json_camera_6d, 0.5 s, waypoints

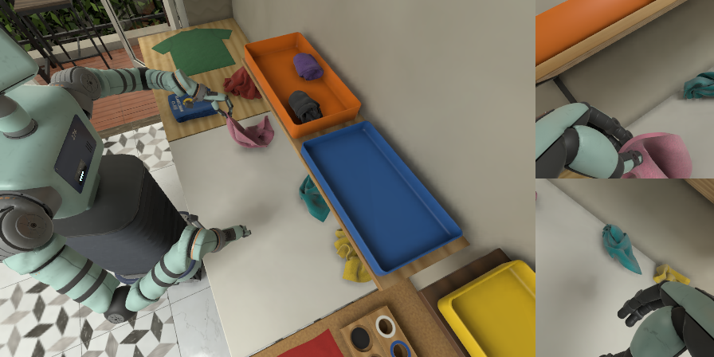R -107 185 809, -7 36 93, 94 -28 18, 44, tips 12 11 105, 18 68 106, 3 68 106. L -158 -250 980, 32 65 68, -91 41 3, 0, tips 16 -36 103, 19 -48 106, 4 -43 104. Base. Camera 1696, 1 -51 -86
{"right": {"position": [-0.107, 0.185, 0.809], "rotation": [-0.321, -0.891, 0.320, 0.945, -0.277, 0.176], "gripper": 0.044, "thumb": [0.012, 0.011, 0.105], "index": [0.018, 0.068, 0.106], "middle": [0.003, 0.068, 0.106]}, "left": {"position": [-0.158, -0.250, 0.980], "rotation": [0.259, 0.634, -0.728, -0.911, 0.411, 0.034], "gripper": 0.000, "thumb": [0.016, -0.036, 0.103], "index": [0.019, -0.048, 0.106], "middle": [0.004, -0.043, 0.104]}, "base": [0.000, 0.000, 0.000]}

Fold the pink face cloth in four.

{"right": {"position": [-0.107, 0.185, 0.809], "rotation": [-0.321, -0.892, 0.318, 0.945, -0.278, 0.175], "gripper": 0.043, "thumb": [0.012, 0.011, 0.105], "index": [0.018, 0.068, 0.106], "middle": [0.003, 0.067, 0.106]}, "left": {"position": [-0.177, -0.220, 0.892], "rotation": [0.169, 0.693, -0.700, -0.947, 0.311, 0.079], "gripper": 0.000, "thumb": [0.015, -0.053, 0.095], "index": [0.017, -0.034, 0.099], "middle": [0.004, -0.040, 0.102]}, "base": [0.000, 0.000, 0.000]}
